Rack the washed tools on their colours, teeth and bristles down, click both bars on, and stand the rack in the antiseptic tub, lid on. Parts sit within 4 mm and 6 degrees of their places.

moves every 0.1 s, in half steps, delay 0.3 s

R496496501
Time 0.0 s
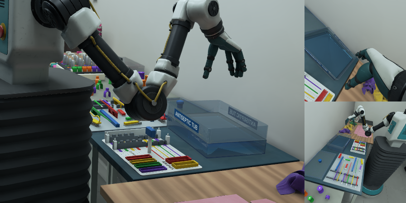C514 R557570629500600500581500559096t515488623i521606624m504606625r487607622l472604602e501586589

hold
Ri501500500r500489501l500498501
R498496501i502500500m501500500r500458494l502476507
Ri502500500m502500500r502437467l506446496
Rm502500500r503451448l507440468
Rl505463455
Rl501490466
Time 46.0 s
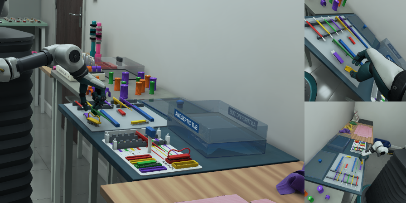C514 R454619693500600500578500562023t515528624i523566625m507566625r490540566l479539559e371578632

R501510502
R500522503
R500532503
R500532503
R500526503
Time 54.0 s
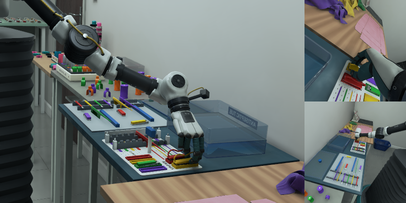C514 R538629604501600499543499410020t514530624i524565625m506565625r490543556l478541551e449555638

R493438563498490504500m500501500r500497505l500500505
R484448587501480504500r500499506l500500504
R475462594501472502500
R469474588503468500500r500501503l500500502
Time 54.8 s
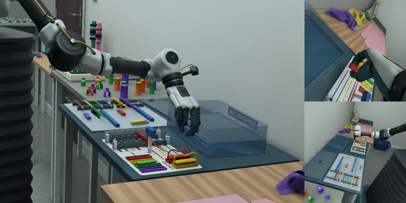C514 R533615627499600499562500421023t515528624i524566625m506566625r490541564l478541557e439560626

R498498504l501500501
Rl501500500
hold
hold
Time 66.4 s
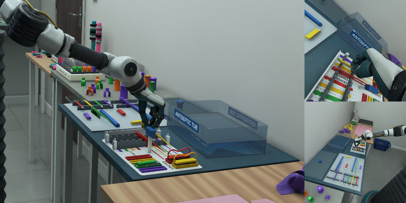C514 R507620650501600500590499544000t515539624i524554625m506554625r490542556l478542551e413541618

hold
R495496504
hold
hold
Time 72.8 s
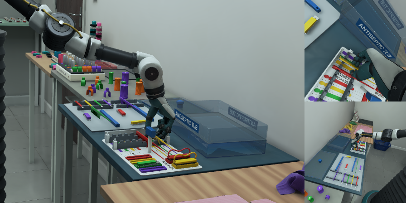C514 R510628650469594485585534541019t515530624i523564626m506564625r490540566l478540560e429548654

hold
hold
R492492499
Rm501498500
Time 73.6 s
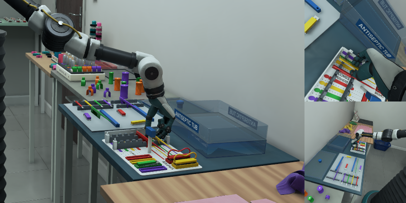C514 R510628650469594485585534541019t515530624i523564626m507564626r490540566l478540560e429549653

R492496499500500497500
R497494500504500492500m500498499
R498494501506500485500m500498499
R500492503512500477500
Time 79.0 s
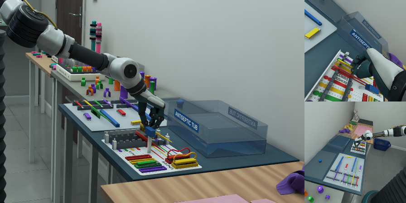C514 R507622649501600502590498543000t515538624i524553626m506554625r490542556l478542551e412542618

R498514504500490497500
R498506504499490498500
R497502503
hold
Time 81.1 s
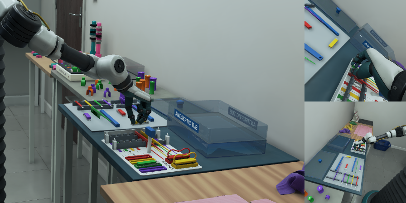C514 R492620669502600504586496551008t515536624i524559626m506558625r490541563l478540558e406543614

R424494603498504501500l500500501
R424496603498506501500
R427500600498506501500
R432502591498506501500
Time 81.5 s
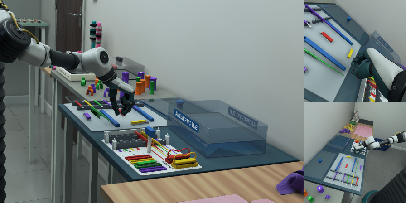C514 R477619689502600503587497550008t515536624i524559626m506558625r490541565l478539559e395561623

R442502580498506501500
R452504564498506501500
R463506552498504501500
R474510535497502500500
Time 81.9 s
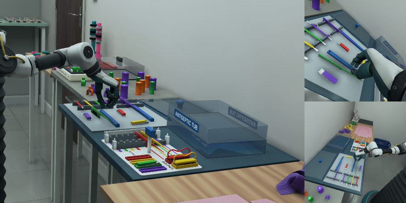C514 R463619708501600502589498546008t515536624i524559626m506558625r490541566l478539560e380578644

R484508521
R491506511500502500500
hold
hold
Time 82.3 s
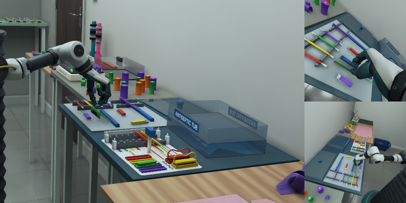C514 R456621717501600500590499544008t515536624i524559626m506558625r490541566l478539560e372582656

hold
hold
hold
R500498500
hold
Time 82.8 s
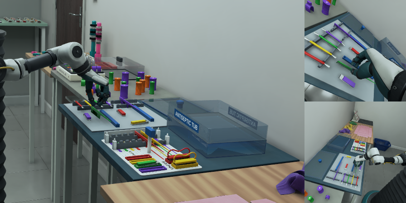C514 R456621718501600500590499543008t515536624i524559626m506558625r490541566l478539560e372583656

hold
R501498502
hold
R500498503
hold
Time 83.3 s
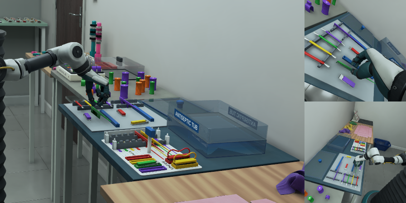C514 R456622717501600500590499543008t515536624i524559626m506558625r490541566l478539560e372583656

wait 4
R498502501t500496500i500503499m500504500
R498508501498500501500
R498516501i500503500
R500518503498500501500
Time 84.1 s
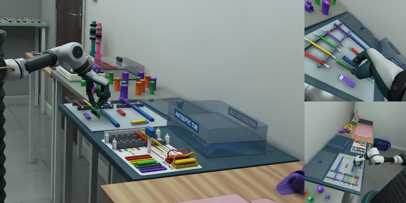C514 R456622717501600501590499543009t515535624i524559625m506559625r490541566l478539560e372583656

R500518503
R500512503
R500508500
hold
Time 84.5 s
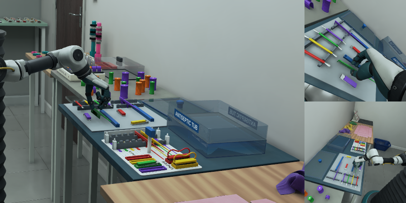C514 R456626717500600500590500543015t515532624i524562625m506562625r490541566l478539560e372583657

R498500501
hold
hold
hold
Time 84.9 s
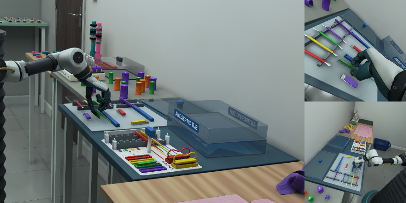C514 R456627717500600500590500543015t515532624i524562625m506562625r490541566l478539560e372583657

R498498501t500506500i500495500m500496500
R498500501501500502500
Rt500506500i500494500m500495500
Rt500505500i500494500m500495500
Rt500505500i500494500m500495500
R498496501t501500500m500495500
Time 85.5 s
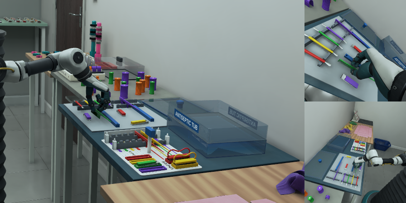C514 R456627718500600500590500543008t515536624i524559626m506559625r490541566l478539560e372583657

R498486501t501505498m500499499
R502474499t501510496i498496498m500498498r500500499l501500498
R516460484t501515495i498495498m499497498r500500497
R530458464500498500500i498495497m499495497l501500497
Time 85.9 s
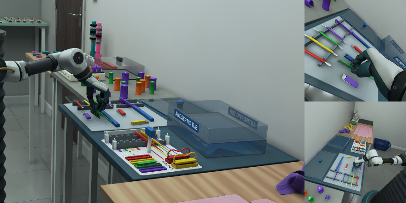C514 R456627717499600500590501543001t515537625i525553626m506554626r490541566l478539560e372583657

R554462437501498502500t502512496r500500497
R571472417501496502500i499494497r500500497l501500498
R582478405501496502500r500500497l500500498
R582480405501496502500
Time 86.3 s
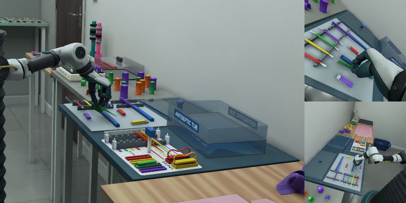C514 R460620713499600500590500544000t514540624i524554626m506555625r490541563l479539557e380579647

R582482405500496500500r500500497l500500498
R582484405
R582488405i498494498r500501497l500501498
R584490404
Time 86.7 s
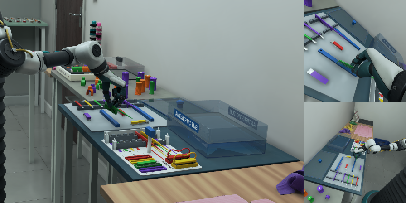C514 R476616694498600501589501546000t515540624i524554625m506555625r490540560l479539555e399560624

R583496402
R579498405r499501499l500501499
R570502415499502498500
R559506427497504497500
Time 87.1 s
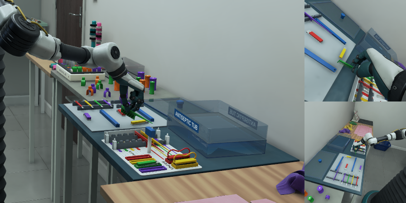C514 R493615674498600501588501547000t515540624i524554626m506555625r490541557l478540552e410543617

R545514442497504497500
R532518455497504497500
R518520472
R510516487
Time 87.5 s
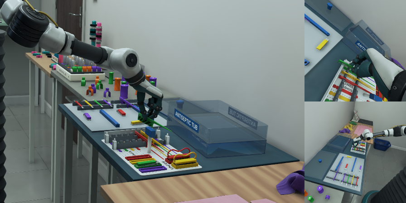C514 R507616657499600501589501545000t515540624i524554626m506555625r490542556l478541552e414542620

R500510497
hold
hold
hold
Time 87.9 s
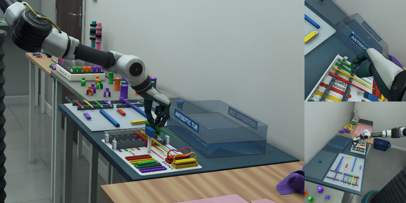C514 R511621652500600500590500544000t515540624i524554626m506555625r490542556l478541552e415546624

hold
hold
R495494504
hold
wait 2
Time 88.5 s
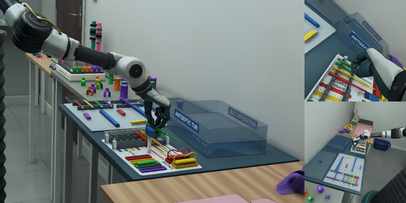C514 R511621652500600500590500544000t515540624i524554626m506555625r490542556l478541552e415546624

Rt501511496r500501499l500501499
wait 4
R497504500502504496500
R496514498505508491500
R493522498507510489500
R494524499507508489500
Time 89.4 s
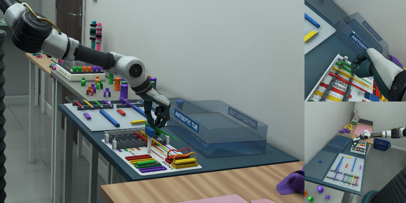C514 R511621652500600500590500544000t514540624i524554626m506555625r490543555l478542551e415546624

R496520501505500493500
R497514503502490496500
R498506501
R497502503500494500500
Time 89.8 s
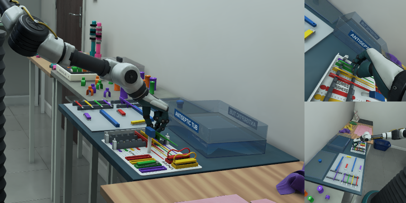C514 R511625652506600504592493539000t514540624i524554626m506555625r490543555l478542551e412549624

hold
R497496503
hold
hold
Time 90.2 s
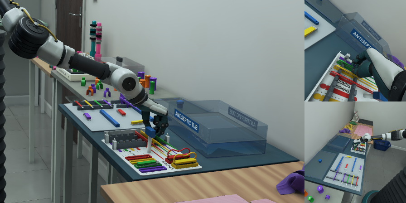C514 R511628652508600505590491544000t514540624i524554626m506555625r490543555l478542551e412550626

Rt500505498i499496499m500497499
R496498501t500499500i500499500m500499500
Rt500498500i500502500m500502500
R496496501t500498500i500503500m500504500
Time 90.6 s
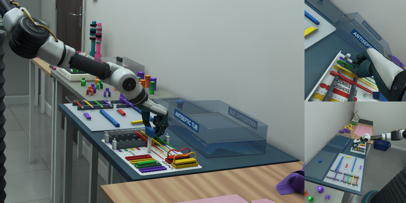C514 R511628652507600505590491544000t514540624i524554626m506555625r490543555l478542551e412550626

R497484503m500503500
R495472507t500499500i500502500m500501500
R489460527t500499500r500499502l500500502
R478458555498500501500t501499500r500498506l501498505
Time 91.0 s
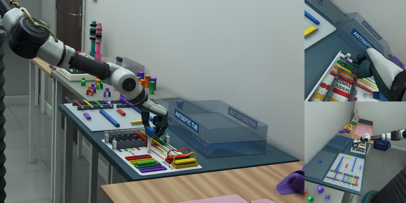C514 R510628652507600505590491544005t514537624i524557626m506558625r490543555l478542551e412550625

R467466588t501499500r500499505l501497506
R462474610498498504500r500499507l501499503
R459482626t500499500l500500502
R462486626500500503500r500499503l500500502
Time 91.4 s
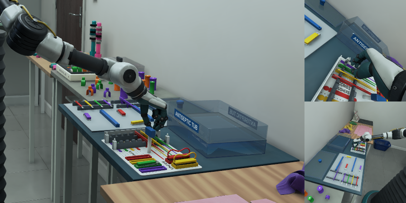C514 R508621658507600504590492544007t515536624i524558626m506558625r490541559l478541554e411548622

R462492629497500503500r500500502
R465492626497500503500
R466494628498500504500l501500501
R466496628
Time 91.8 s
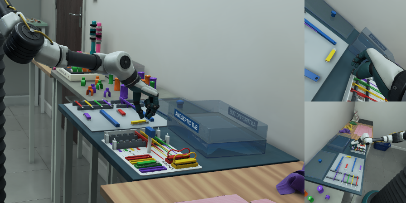C514 R500619682505600504590494544008t515535624i524558626m506558625r490540565l478540558e407560632

R467498629500502503500
R466498628497502503500l500499501
R469500628497502503500
R469500628497502503500
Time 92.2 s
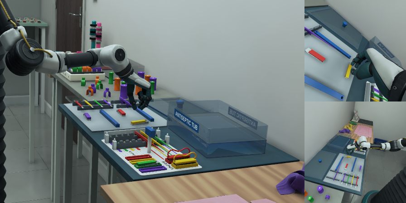C514 R494618708503600502590496544008t515535624i524558626m506558625r490540566l479540559e402573655

R469502628498502504500
R467502626
R472502612498502501500
R474504597498502501500
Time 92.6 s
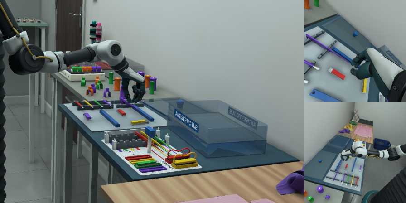C514 R488619733501600500591499543008t515535624i524558626m506558625r490540566l478539560e398576682

R479502578
R483504561
R488504542500502500500
R489504527
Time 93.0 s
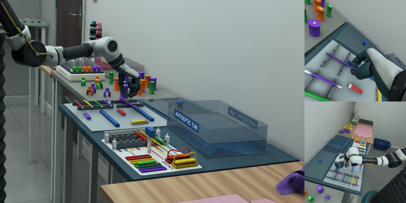C514 R483620753499600499591501542008t515535624i524558626m506558625r490540566l478539560e396573697

R495500512500500500500
hold
hold
R497496500
